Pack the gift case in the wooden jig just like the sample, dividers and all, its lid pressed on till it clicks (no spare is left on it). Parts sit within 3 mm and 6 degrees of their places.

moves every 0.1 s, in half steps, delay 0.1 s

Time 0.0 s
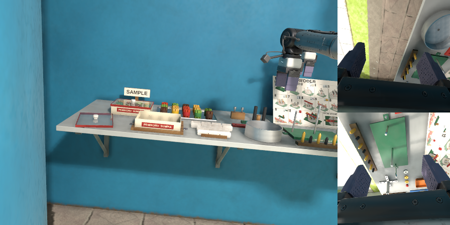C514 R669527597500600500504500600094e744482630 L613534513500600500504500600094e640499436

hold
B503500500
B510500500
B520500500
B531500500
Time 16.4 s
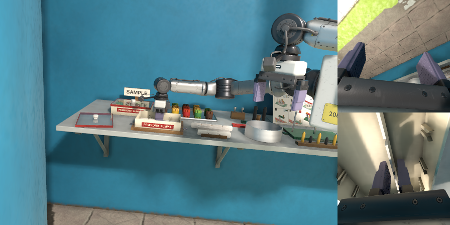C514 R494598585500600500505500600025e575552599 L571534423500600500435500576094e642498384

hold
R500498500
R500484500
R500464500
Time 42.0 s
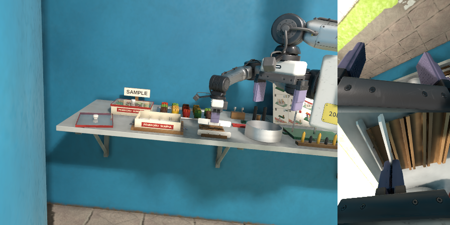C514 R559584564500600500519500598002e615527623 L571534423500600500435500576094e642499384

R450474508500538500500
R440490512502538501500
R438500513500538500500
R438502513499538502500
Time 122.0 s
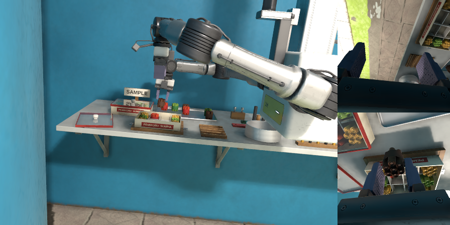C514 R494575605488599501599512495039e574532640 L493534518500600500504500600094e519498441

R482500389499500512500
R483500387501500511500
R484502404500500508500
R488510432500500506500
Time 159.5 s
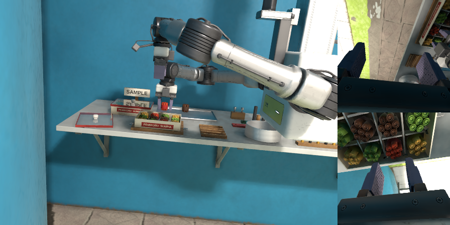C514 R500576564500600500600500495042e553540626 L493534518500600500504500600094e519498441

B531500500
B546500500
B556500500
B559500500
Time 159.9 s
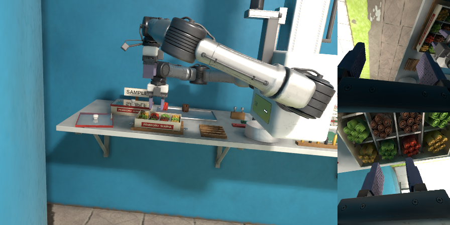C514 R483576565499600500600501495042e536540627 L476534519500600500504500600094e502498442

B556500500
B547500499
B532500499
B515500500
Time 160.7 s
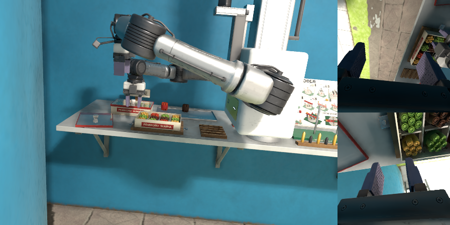C514 R464576566500600500600500495042e516540627 L456534520500600500504500600094e482499443

hold
hold
hold
R486502504500486500504
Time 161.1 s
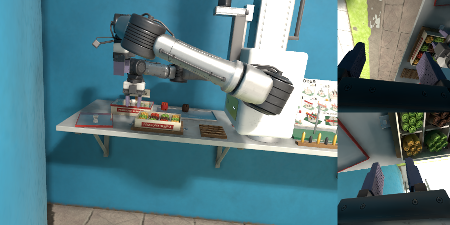C514 R463576566500600500600500495042e516540627 L456534520500600500504500600094e482499443

R473504509500470500500
R466506511500462500500
R466506511500460500500
R465506513500460500500
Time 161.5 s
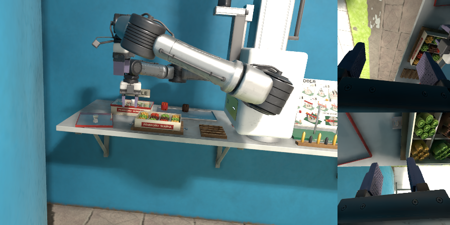C514 R457577568500600500598500519046e514540626 L456534520500600500504500600094e482498443

R465506513500460500500
R464506510500460500500
R464506510500460500500
R466506511500460500500
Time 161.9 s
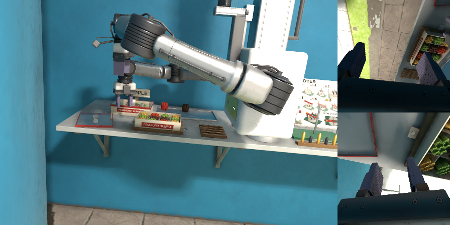C514 R449579570500600500589500546046e511541623 L456534520500600500504500600094e482498443

R465506513500460500500
R465506513500460500500
R466506511499460502500
R466506511501460502500e484494485
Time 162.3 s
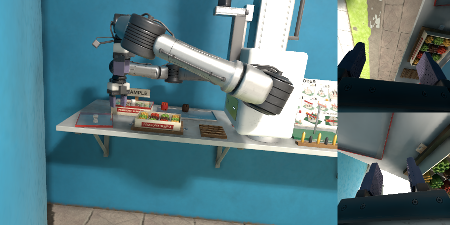C514 R442580573500600499572500570046e509541620 L456534520500600500504500600094e482498443

R466506511502460501500e485492485
R464504510500460500500e482490482
R464506510500460500500e486496483
R465506513500460500500
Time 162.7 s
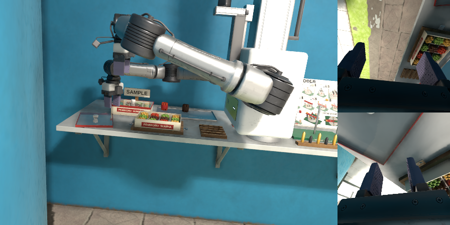C514 R435581575500600500549500587046e505539617 L456534520500600500504500600094e482498443

R466506511500460500500
R466504511500462500500
R466506511500460500500
R465506513499460502500
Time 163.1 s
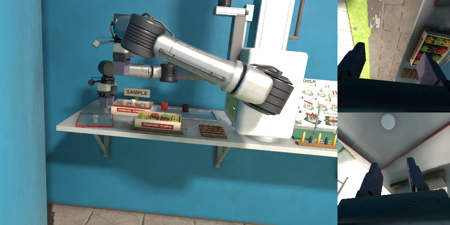C514 R428582577501600500522500597046e501539613 L456534520500600500504500600094e482498443

R465506513499460502500
R466506511502460501500
R464506510502460501500
R464506510500464500500
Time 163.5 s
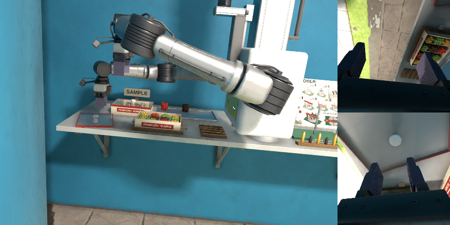C514 R421584580500600500494500600046e498539607 L456534520500600500504500600094e482498443

R466510511500468500500
R474522509500480500500
R484532504
R495524503
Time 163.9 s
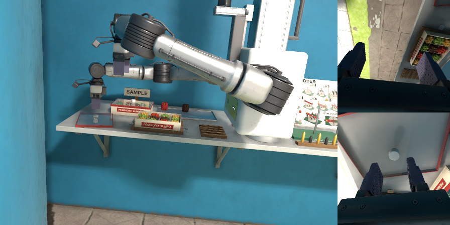C514 R415588582500600500479500598046e494540601 L456534520500600500504500600094e482498443

R499510502
R499500502
hold
R500502500
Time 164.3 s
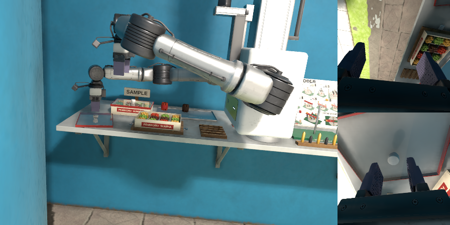C514 R415589582500600500479500598046e494541601 L456534520500600500504500600094e482498443

R501512498500502500500
R502526501
R502536501
R502540501
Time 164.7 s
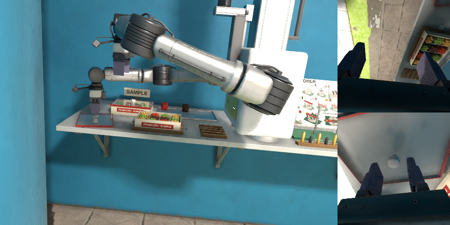C514 R415593582500600500480500598046e494543601 L456534520500600500504500600094e482498443

R501538498
R501530498e502504499
R500516500
R499504502
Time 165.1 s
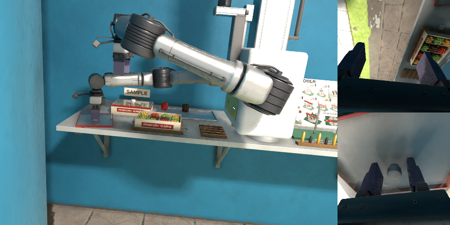C514 R415600582500600500480500598046e494545600 L456534520500600500504500600094e482499443

hold
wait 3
R500500500502502501460
R500500500500502500460
R500500500500500500460
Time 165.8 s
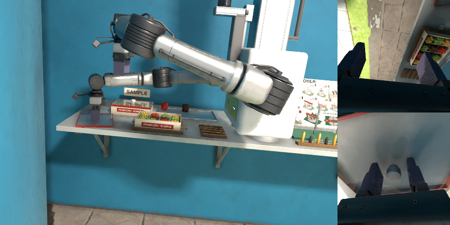C514 R415600582500600501481500598046e494545600 L456534520500600500504500600094e482499443

hold
R500500500500500500462
hold
hold
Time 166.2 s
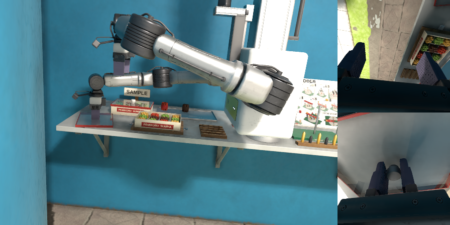C514 R415600582500600500480500598023e494545600 L456534520500600500504500600094e482499443

hold
R500488500
R500464500
R498442499500506500500
R498432499500518500500
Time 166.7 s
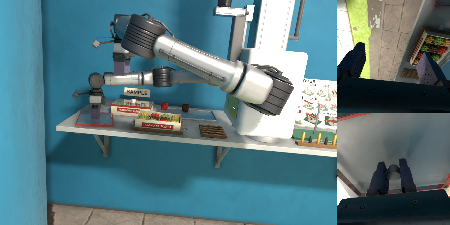C514 R415595582500600500481500598023e494542601 L456534520500600500504500600094e482499443

R506436500500530500500
R516440501498536499500
R534456499498538499500
R550474500498538499500
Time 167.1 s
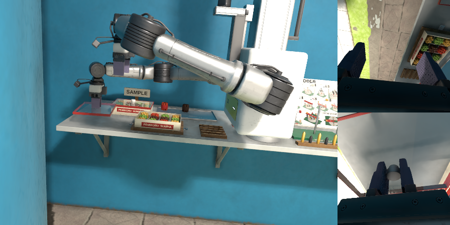C514 R417582581500600499502501600023e497538606 L456534520500600500504500600094e482499443

R561492499500538500500
R565500498498540499500
R566502496498540499500
R565502498498538499500e541500547
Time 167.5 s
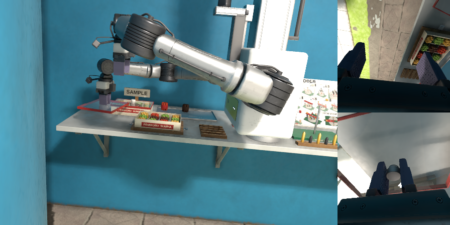C514 R430580581499600499530501595023e505540617 L456534520500600500504500600094e482499443

R565500498498538499500
R565500498498538499500
R565502498499538498500
R563502497499538498500
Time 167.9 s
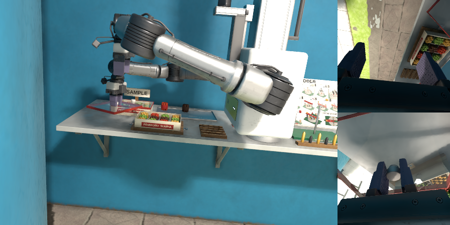C514 R443581581499600498555502584023e514540626 L456534520500600500504500600094e482499443

R563500497498540499500
R565500498498540499500
R565500498498538499500
R565500498498538499500
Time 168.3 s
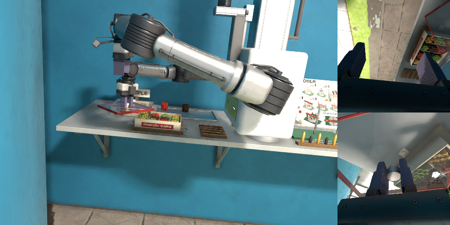C514 R457581580499600497576503565023e522540632 L456534520500600500504500600094e482499443

R563500497498540499500
R565500498498540499500
R565500498498538499500
R565500498499538498500e538486521
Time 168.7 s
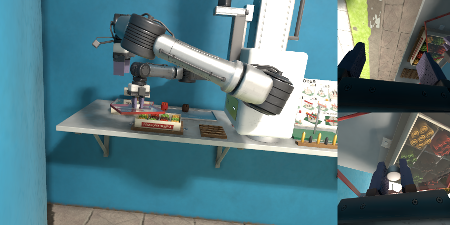C514 R470581579498600497591504541023e531540638 L456534520500600500504500600094e482499443

R563500497499540498500e540488522
R563498497500540500500
R565500498500538500500
R565500498498538499500
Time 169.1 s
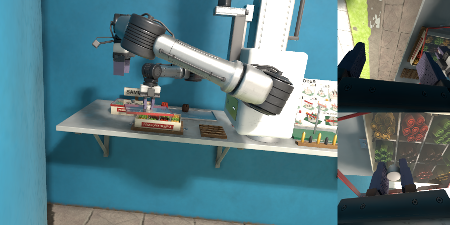C514 R483581579497600497599503514023e540538642 L456534520500600500504500600094e482499443

R557504498498532499500
R542514498498518499500
R525516499500508500500
R512508501
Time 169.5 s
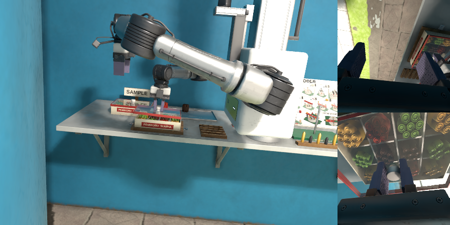C514 R494583578497600496600503495023e546538644 L456534520500600500504500600094e482499443

hold
R500500500
R498500499
hold
R498500499
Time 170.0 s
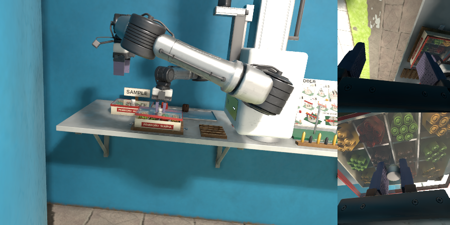C514 R495584578497600497600503495023e547538645 L456534520500600500504500600094e482499443

R498506499
R498514501499500498500
R496512499
R493504494
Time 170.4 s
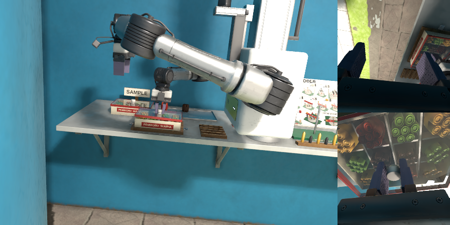C514 R495586578498600496600502495023e546539644 L456534520500600500504500600094e482499443

R493504494504500499500
R495508496507498496500
R497510497
R500508500
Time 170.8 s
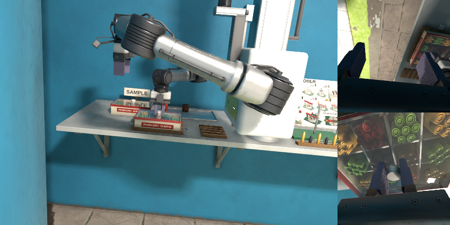C514 R494587578500600500600500495023e543540643 L456534520500600500504500600094e482499443

hold
R498502499500500500500
R498502499
hold
R498504499
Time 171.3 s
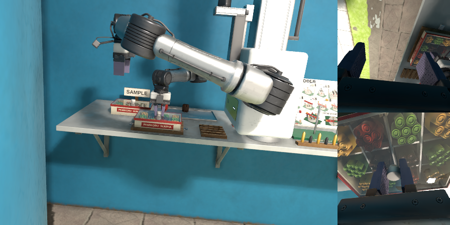C514 R494588578500600500600500495023e543540643 L456534520500600500504500600094e482499443

R498510499
R498518499
R500526500
R500532500
R500534500
R498528499
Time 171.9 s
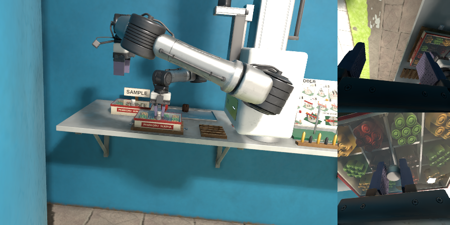C514 R494588578500600500600500495023e543541643 L456534520500600500504500600094e482499443

R498516499
R498502499
R498494499
R498488499
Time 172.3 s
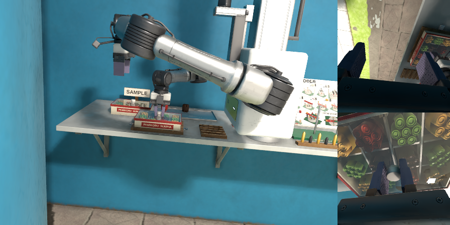C514 R494588578500600500600500495023e543541643 L456534520500600500504500600094e482499443

R498486499
hold
hold
hold
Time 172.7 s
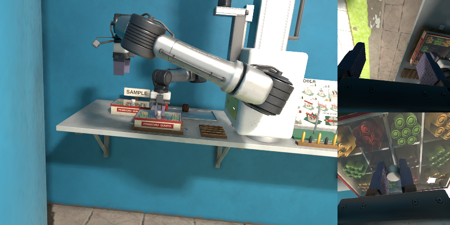C514 R494587578500600500600500495023e543540643 L456534520500600500504500600094e482498443

R498502499
R498508499
hold
hold
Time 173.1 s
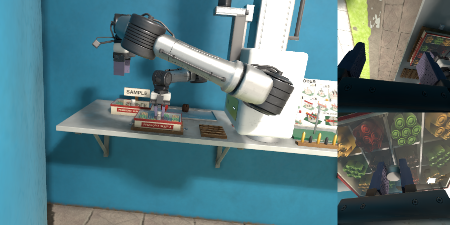C514 R494588578500600500600500495023e543541643 L456534520500600500504500600094e482498443

R498500499500500500537
hold
hold
hold
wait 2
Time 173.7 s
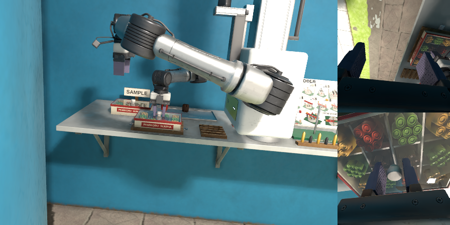C514 R494588578500600500600500495042e543541643 L456534520500600500504500600094e482499443

hold
hold
R500498500
R500480500
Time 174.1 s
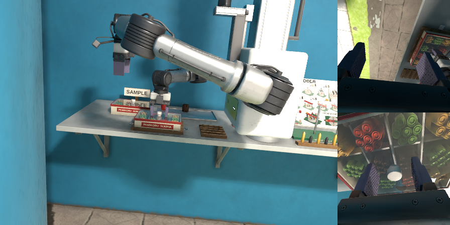C514 R494588578500600500600500495060e543541643 L456534520500600500504500600094e482499443

R501458498
R499434489e486474498
R498418477
R498418458
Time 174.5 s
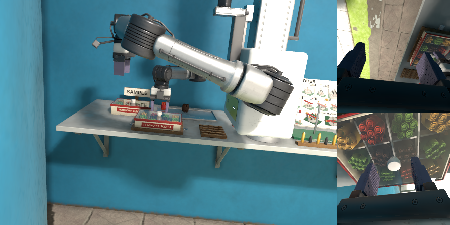C514 R494578577500600500600500495060e541536643 L456534520500600500504500600094e482499443

R497428445
R498448449
R500464463
R501482482
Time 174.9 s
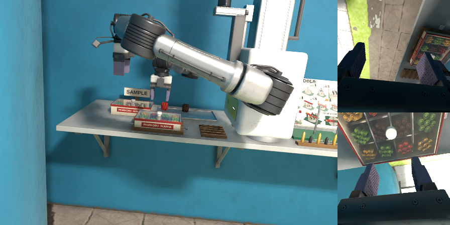C514 R494565567500600500600500495060e530534638 L456534520500600500504500600094e482499443

R500494494
hold
hold
hold
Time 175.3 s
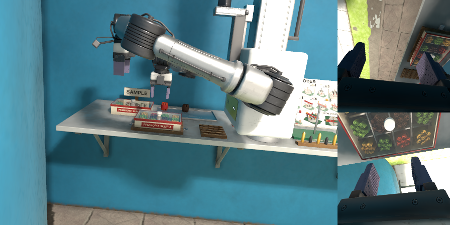C514 R494563565500600500600500495060e529534637 L456534520500600500504500600094e482499443

hold
hold
hold
hold
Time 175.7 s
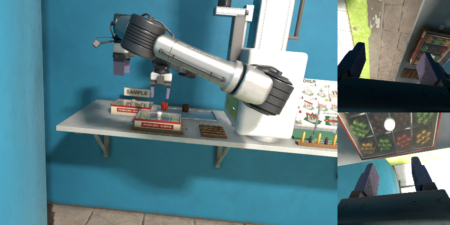C514 R494563565500600500600500495060e529534637 L456534520500600500504500600094e482499443

hold
hold
hold
hold
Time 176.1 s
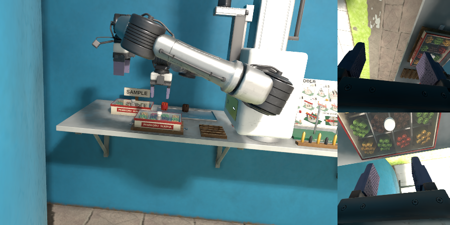C514 R494563565500600500600500495060e529534637 L456534520500600500504500600094e482499443

done
